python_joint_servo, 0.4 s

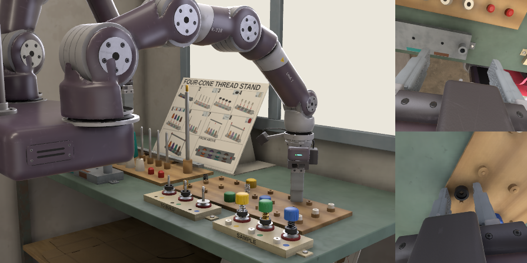R joints 1 68 14 53 1 46 49, 586 -192 25, -1 1 -100, -76 -65 0, 38. L joints 20 16 25 104 0 34 -20, 396 310 190, 0 0 -100, 0 -100 0, 94. Torso joints 745. Base. Camera -360 -944 385, 63 75 -17, 76 -65 -1
right.servo_j([0.010, 1.180, 0.252, 0.919, 0.012, 0.795, 0.851])
right.gripper.move(0.038)
left.servo_j([0.349, 0.273, 0.442, 1.823, 0.001, 0.602, -0.350])
left.gripper.move(0.094)
torso.move(0.745)
base.move(0.000, 0.000, 0.000)

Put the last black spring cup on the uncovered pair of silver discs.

right.servo_j([0.010, 1.186, 0.249, 0.913, 0.012, 0.799, 0.852])
right.gripper.move(0.000)
